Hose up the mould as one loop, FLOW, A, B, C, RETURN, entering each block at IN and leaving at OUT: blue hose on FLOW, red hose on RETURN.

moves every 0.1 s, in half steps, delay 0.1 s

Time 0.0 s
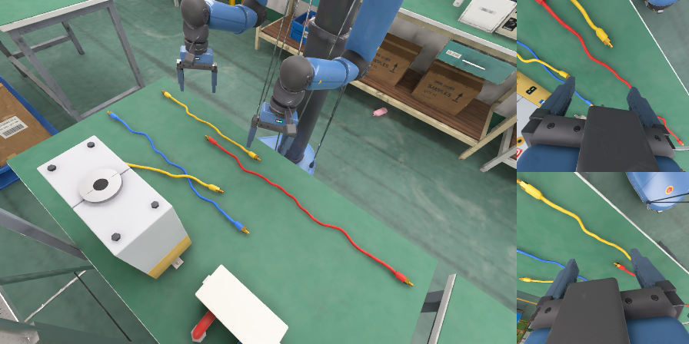C558 R464641421493599486599509513094e509607493 L521641360481597483598517490094e588607422

hold
B502499503
B507496510
B515492520
B522488529
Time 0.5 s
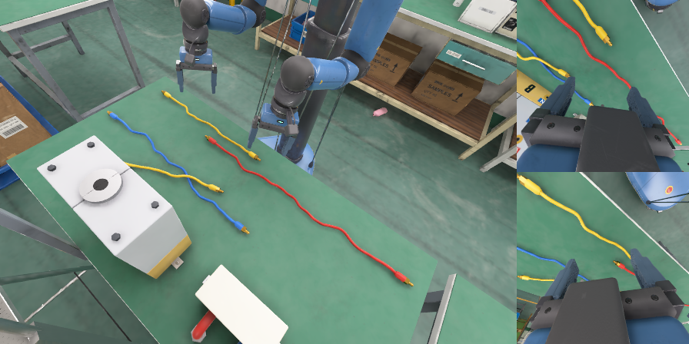C558 R463641418493599485598509515094e507607492 L522641359481597483598518492094e587607422

B528485537
B532484543
B535483547
B536482549
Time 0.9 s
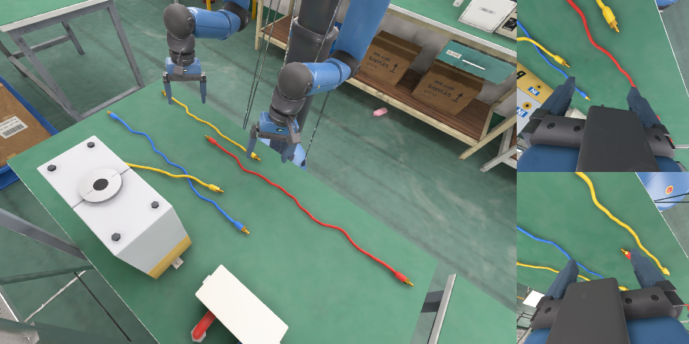C558 R456641403495599485596509526094e493607483 L521641350484597480598517504094e580607421

B536482549
B533483546
B530485541
B525487535
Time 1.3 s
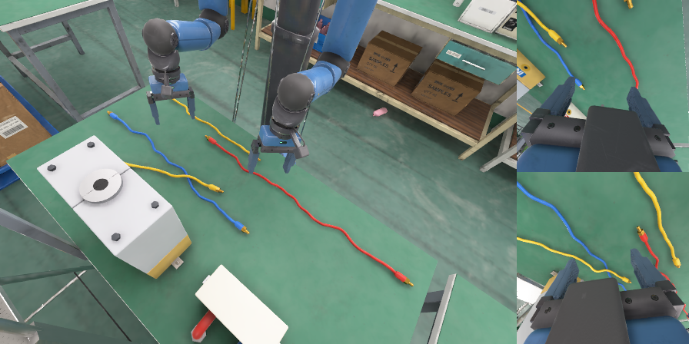C558 R451641382498599484591509540094e475607467 L523641340487597479597517519094e571607419

B519490526
B512494517
B505497508
hold
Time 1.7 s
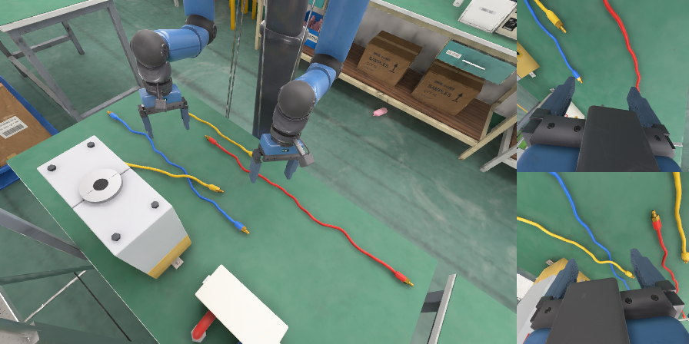C558 R449641372499599484588508547094e467607456 L524641335488597478595517525094e566607417

hold
hold
hold
hold
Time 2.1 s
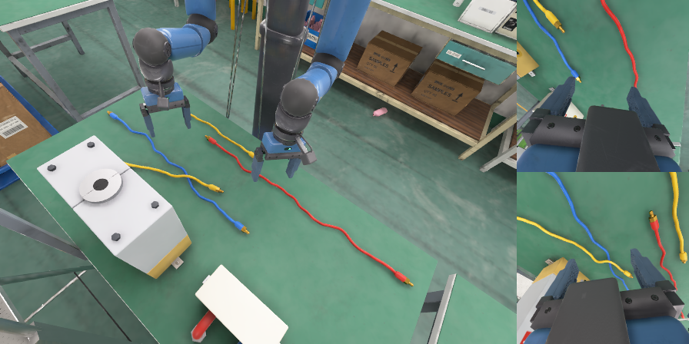C558 R450641373499599484588509547094e466607456 L525641336488597477595518525094e566607417

hold
hold
hold
hold
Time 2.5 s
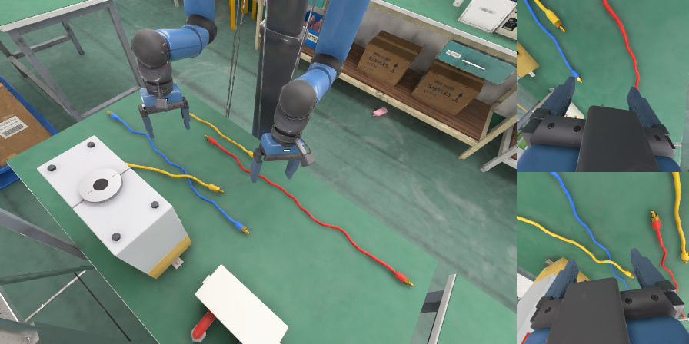C558 R449641372499599484588509547094e466607456 L524641335488597478595517525094e565607417

R494500502502498501460 L496500501501490502460
R485504500505496503460 L492504500503478503460
R473508499510492506460 L484506500505464505460
R463512499513488509500 L478508502508450506460
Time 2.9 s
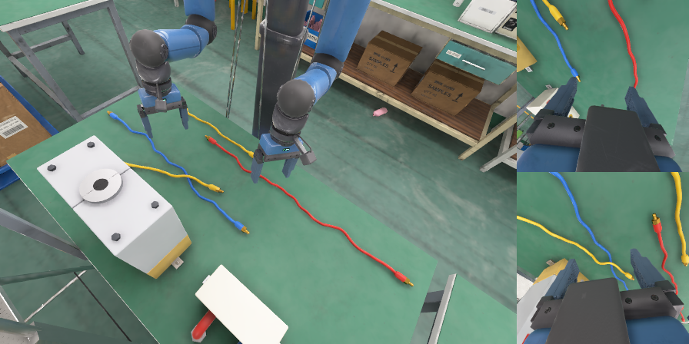C558 R447642373497599487587509549086e466607455 L523642336489597478591519537080e565607417

R456512499515484511460 L474510503508436508462
R451512501518482514466 L472512503507428511500
R449512501518482514500 L470512504505424511500
R449512501518484514500 L470512504505424511500
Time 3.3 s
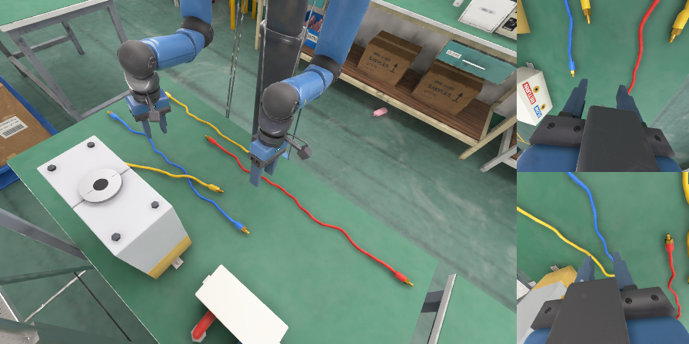C558 R437645373489599498579509560030e464607449 L517644336493597478561521576045e564608413

R448512499518484514500 L470512504504424514500
R448512499518482514500 L469512502502424514500
R448512499516482514500 L468512502500424515500
R448510499516484514500 L468512502500424515500
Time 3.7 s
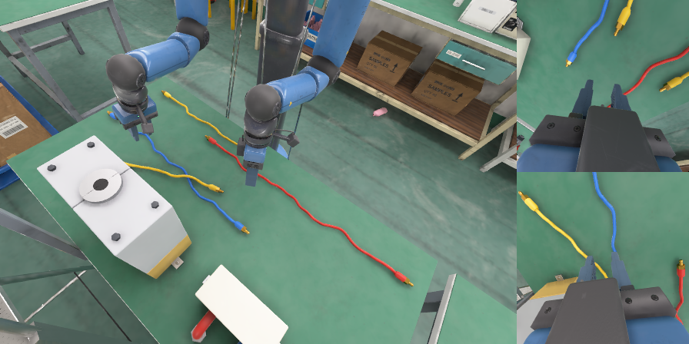C558 R426647372479597510570508571030e462605442 L510647337496597477507523597035e562608411

R446508500514484515500 L470512504497426513500
R448508497512484513500 L469510502495426514500
R448510497512484513500 L469510502493424514500
R448510497512484513500 L471510501491424515500
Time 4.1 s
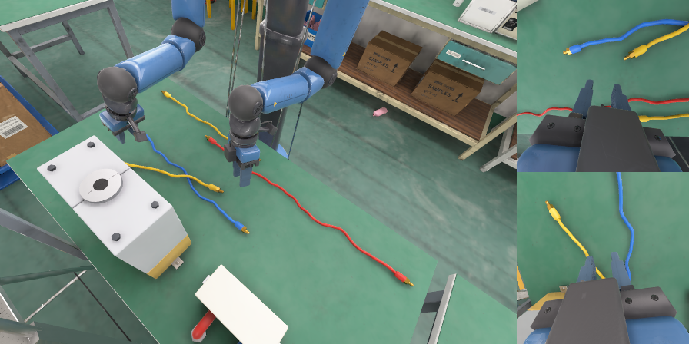C558 R414650372467593517560506580030e459604438 L503649337500596473451523584035e559607409

R448510497511484512500 L471510499488426516500
R449508495509484512500 L471510499487428514500
R447508495507484513500 L471512501485428512500
R448510497507484511500 L472512503483426513500
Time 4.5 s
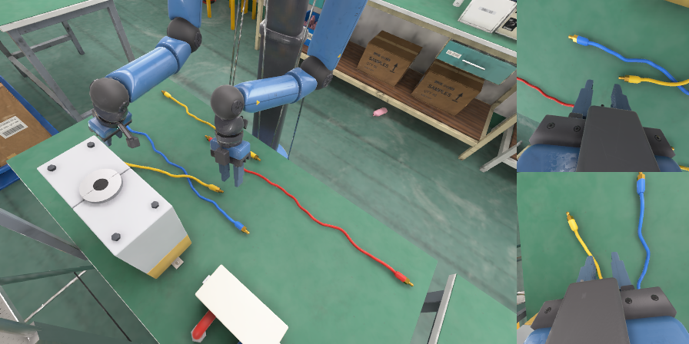C558 R402652371457588520549504587030e457603434 L497652337507594466412522542035e555607407

R449510495507486511500 L474510503480428511500
R449508495507486511500 L475510500480430509500
R449508495506486509500 L476510502477430508500
R448510493504486509500 L474510503477430506500
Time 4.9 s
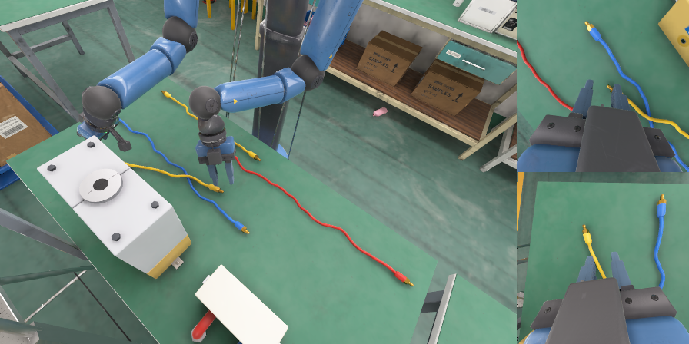C558 R391654370448583519538502592030e454601432 L491655337520589459402516487035e548606404

R448510493504486509500 L476508502474432503500
R450510492504486509500 L476508504471436501500
R456508491504488509500 L481508505475444500500
R465506493504490507500 L485506504479452499500
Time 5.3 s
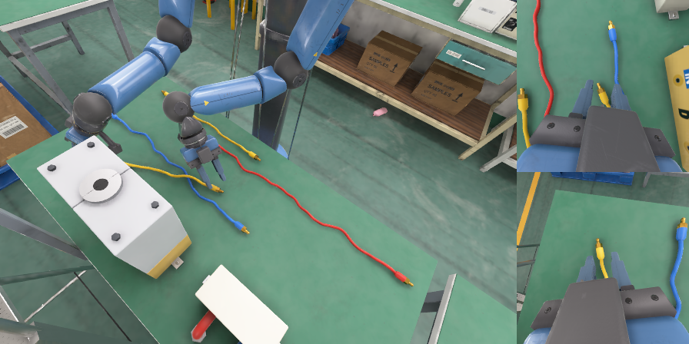C558 R379657368441579517529501596030e451600429 L486657338540581457421507440035e535602399

R478502495501494504500 L490502503485468500500
R487500497501496504500 L495500503490482501500
R494500500 L499500502496492501500
hold
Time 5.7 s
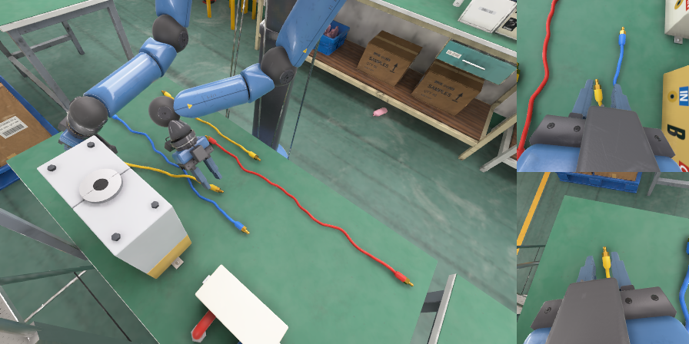C558 R375658367437576516524500597030e449599428 L483658339549576458436500424035e526598396

L502500499500500500500
hold
R501502502 L500502500
R499512502500502500500 L499512502500498500500
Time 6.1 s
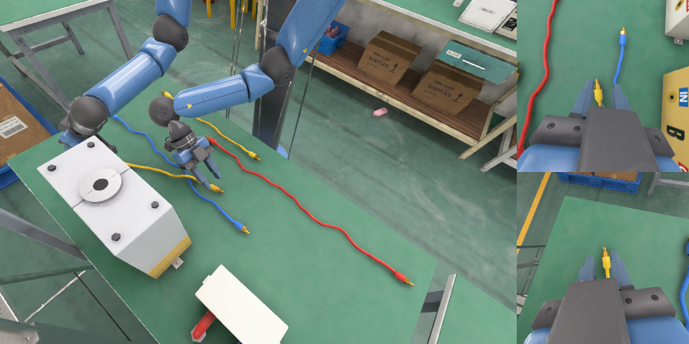C558 R374658367437576515524500597030e449599428 L484658339549576459436500423035e526597396

R497524503 L497524505
R495536503500504500500 L498536507500498500500
R495542503 L498544507500496500500
R498536501 L499538504
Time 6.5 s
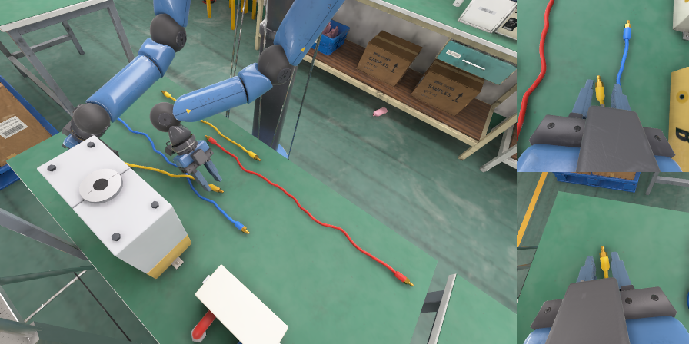C558 R374664368438576517527500596030e448598426 L483664340550576459437500422035e524596395

R501526502 L501526502
R502512501 L500512500
hold
R500498500
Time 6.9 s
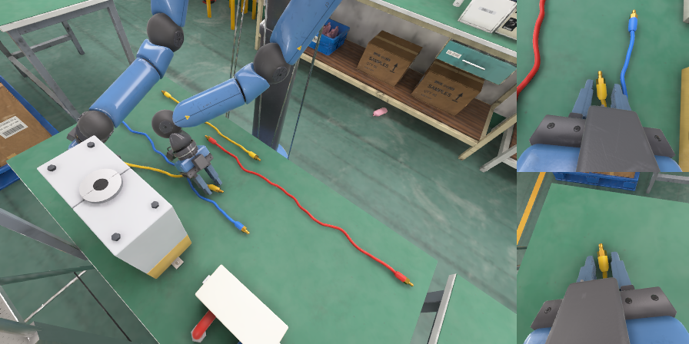C558 R373669368438576517527500596030e447597424 L483669340551576460438500422035e521595394

R500500500500500500470 L500500500500500500465
hold
hold
hold
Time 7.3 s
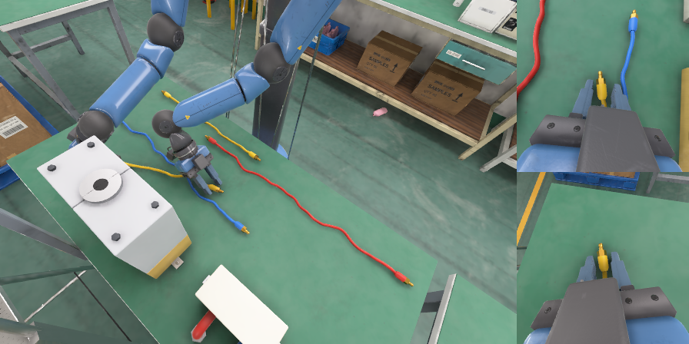C558 R374669368438576517527500596030e447597424 L483669340551576460438500422028e521595394

hold
hold
hold
hold
R504482499 L497482503
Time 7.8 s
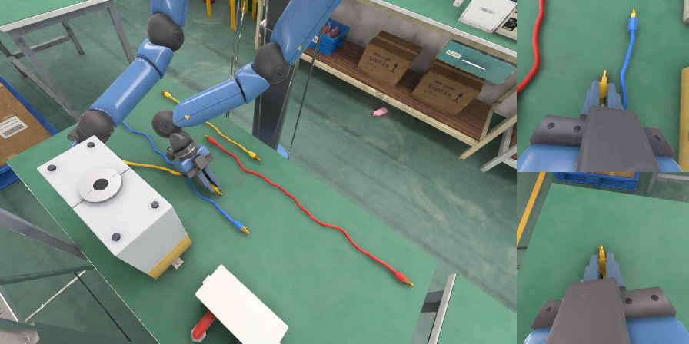C558 R373669368438576517527500596015e447597424 L483669340551576460438500422015e521595394

R508462498499498498500 L491464506501504502500
R520448499499490498500 L482450511503520503500
R532442502499478498500 L474444517505538505500
R536448505501466496500 L466452521507554504500
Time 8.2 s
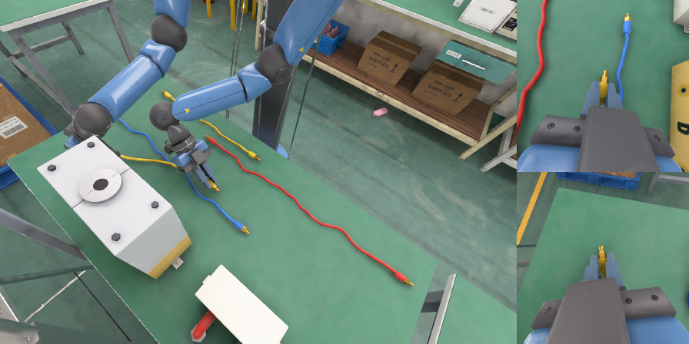C558 R375662368438577515523500597015e449599428 L481662341547578458433500426015e525597397

R537460507501460496500 L460468523507564504500
R539470506499458496500 L458484521507570504500
R539478506499456498500 L458494521505572503500
R537480507501454498500 L458498519502572501500
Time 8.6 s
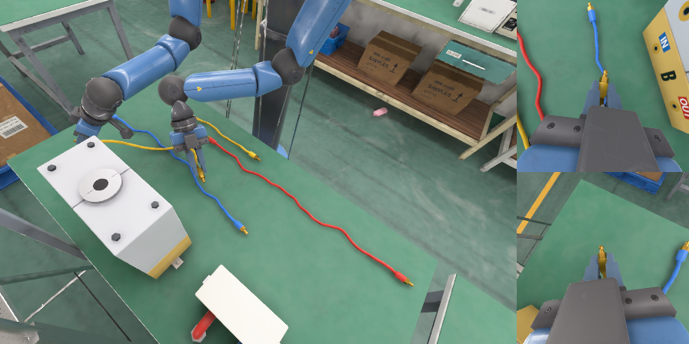C558 R384652369439579496495500600015e457605442 L472655346521581446407501464015e535602403

R539482506501454498500 L457502517501572502500
R541482508500452500500 L454506514497570503500
R544482509498450501500 L451510511495570503500
R550482510498446501500 L442520501493570504500
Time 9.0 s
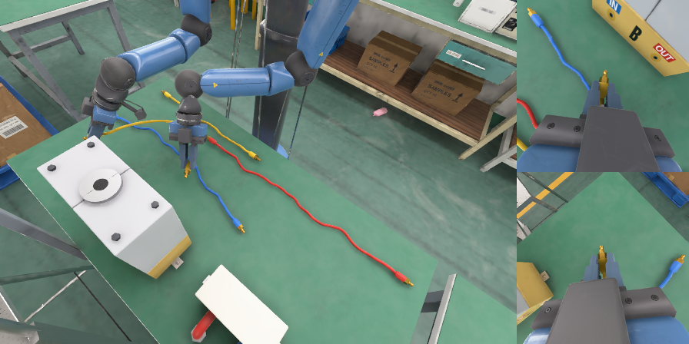C558 R393648370445580476460500592015e464607455 L463655350490581443402500518015e545605407

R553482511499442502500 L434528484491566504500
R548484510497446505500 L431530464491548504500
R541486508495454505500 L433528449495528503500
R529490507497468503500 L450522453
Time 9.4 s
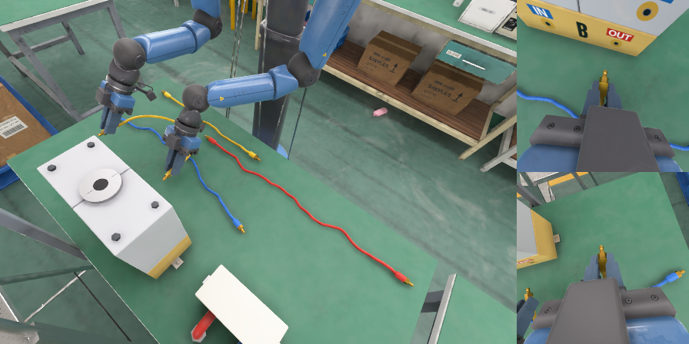C558 R404644373458578454426500567015e471607467 L449660347462577449420500560015e545605406

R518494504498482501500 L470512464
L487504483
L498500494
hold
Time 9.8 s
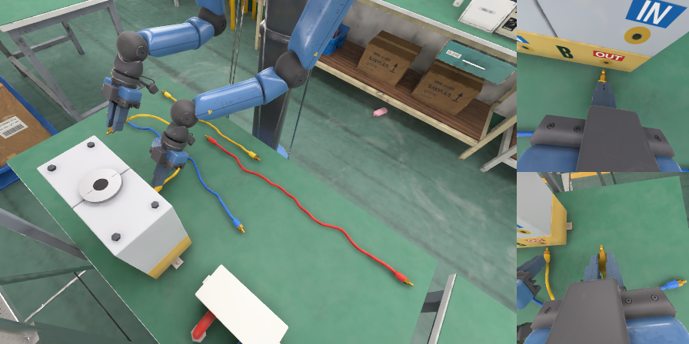C558 R408643374465577446416500555015e474607471 L441663339459577451423500564000e536603401

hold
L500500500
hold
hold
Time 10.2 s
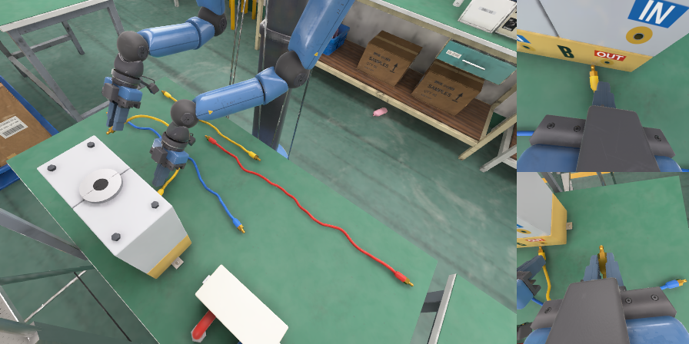C558 R408643374465577446416500555015e474607471 L441664339459577450423500564000e536603401

L501498498500498500534
L501494496500494500500
L502492491500492500500
L503490487500490500500
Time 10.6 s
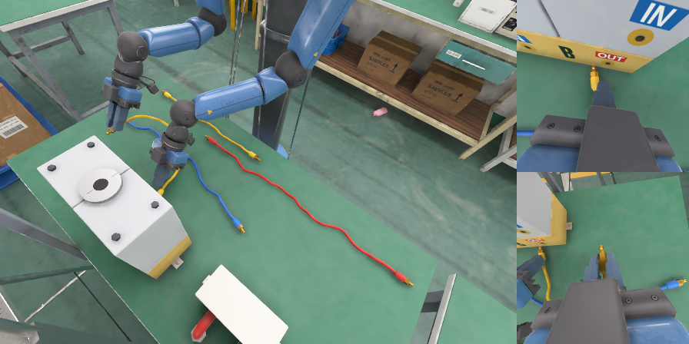C558 R408643374465577446416500555015e474607471 L441663339460577450422500562004e536602401

L502490483500486500500
L502492483500484500500
L502506485500486500500
L499522488500490500500
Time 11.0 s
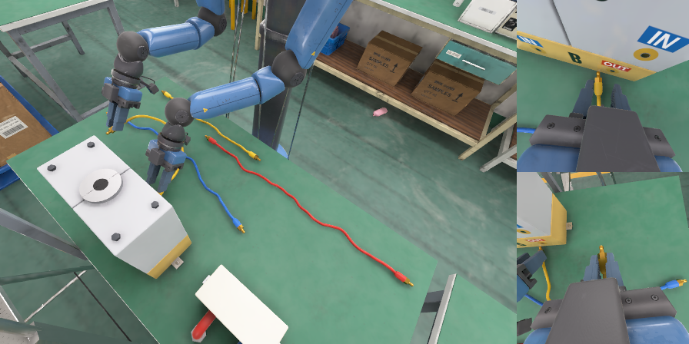C558 R408643374465577446416500555015e474607471 L442661335465577446416500554034e534601399

L500528492500494500500
L501528496
L499520498
L500514500
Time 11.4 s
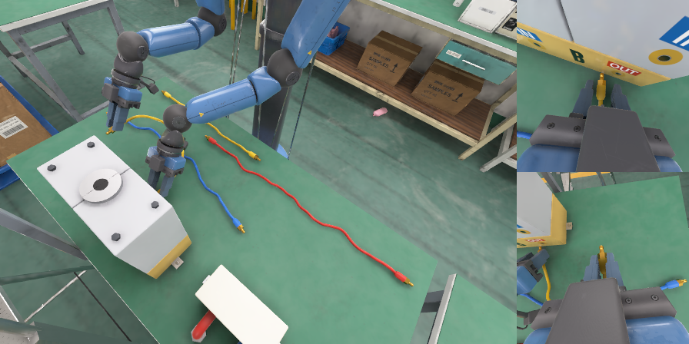C558 R408643374465577446416500555015e474607471 L442667333468577444413500550034e530600398

hold
hold
hold
L500500500500500500466
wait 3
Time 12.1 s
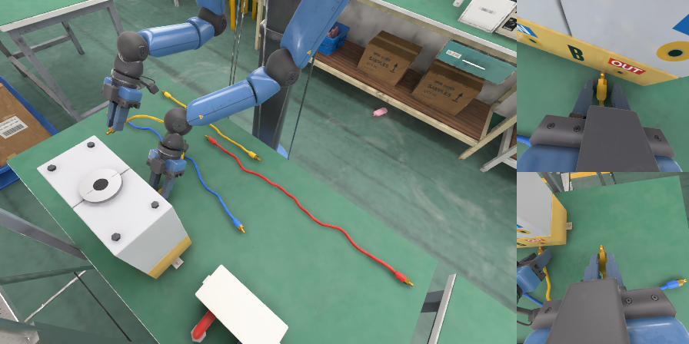C558 R408643374465577446416500555015e474607471 L442669333468577444413500550034e530600398

hold
hold
hold
L500500500
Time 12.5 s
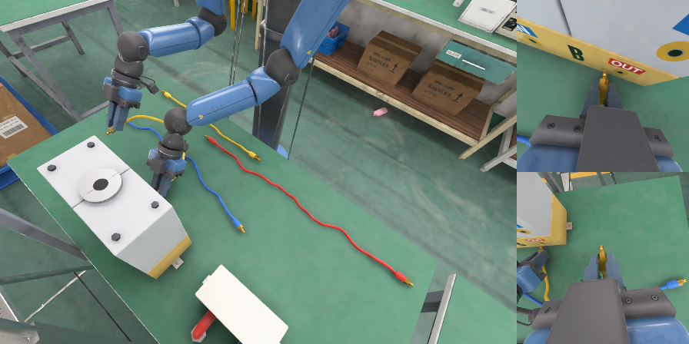C558 R408643374465577446416500555015e474607471 L442669333468577444413500550015e530600398

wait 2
L503492505
L507482511500502500500
L504480515500508500500
L498480517500514500500
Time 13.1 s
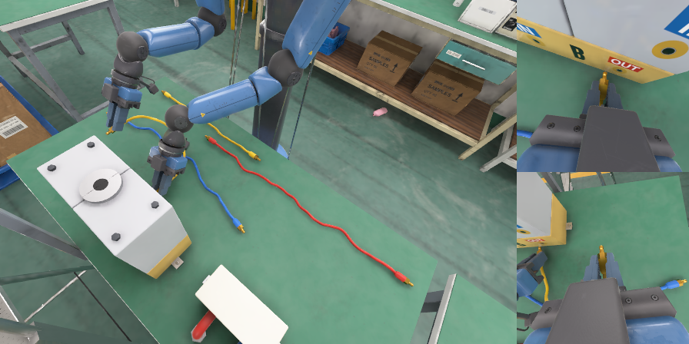C558 R408643374465577446416500555015e474607471 L442666335467577445414500551015e532600399

L494486518500518500500
L491490515500518500500
L494494510500514500500
L495496505500510500500
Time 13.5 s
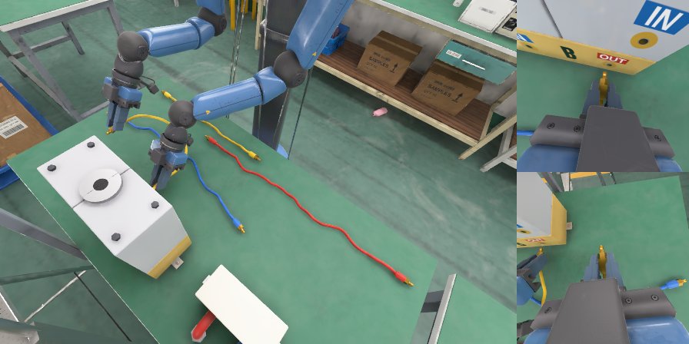C558 R408643374465577446416500555015e474607471 L441664338461577450421500562015e535602400

hold
hold
hold
L498498499
L494498493
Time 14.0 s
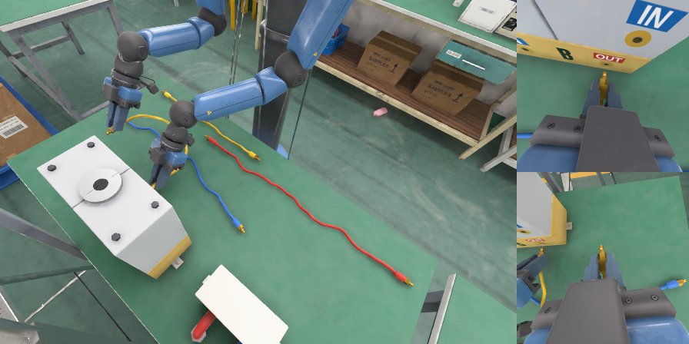C558 R408643374465577446416500555015e474607471 L441663338459577451423500564015e536602400

L491498490
L491500488
L490500486
L488498487
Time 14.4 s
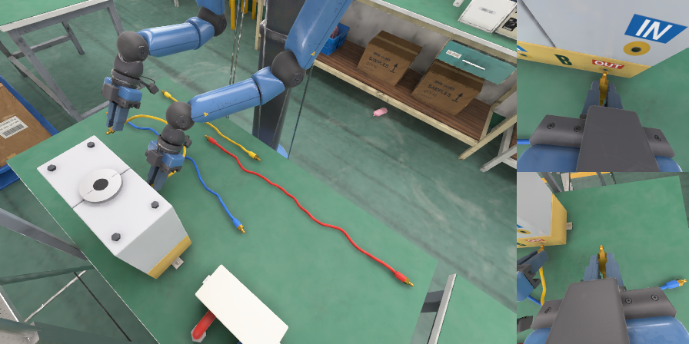C558 R408643374465577446416500555015e474607471 L439663336459577451423500564015e534601399

L488498487
L485498483
L482496478
L479496475
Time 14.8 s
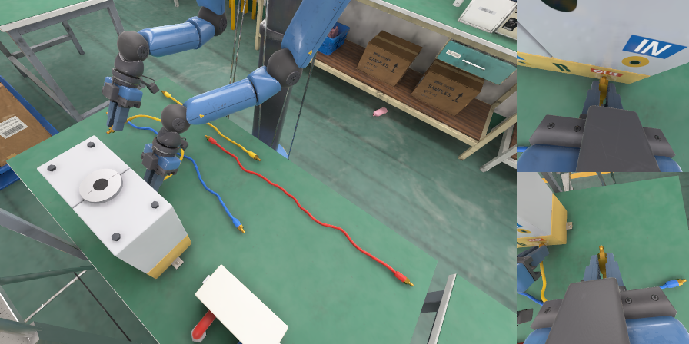C558 R409642374465577446416500555015e474607471 L437663334460578451423500564015e530600397

L473496468
L470494464
L473494468
L476494471
